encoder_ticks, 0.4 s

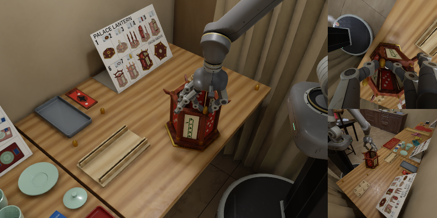R joints 2 11 3 131 -13 44 -10, 447 2 223, 0 -1 -100, 100 0 0, 14, tips 0 -20 175, 30 100 175, 0 17 177, -30 94 176. Torso joints 806. Base. Camera 488 805 969, 10 -71 -69, -99 -15 2
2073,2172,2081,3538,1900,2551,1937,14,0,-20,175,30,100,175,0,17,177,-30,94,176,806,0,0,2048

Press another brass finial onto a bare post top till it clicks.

2073,2191,2080,3541,1905,2525,1944,0,0,3,165,30,99,175,0,-17,159,-30,95,176,805,0,0,2048
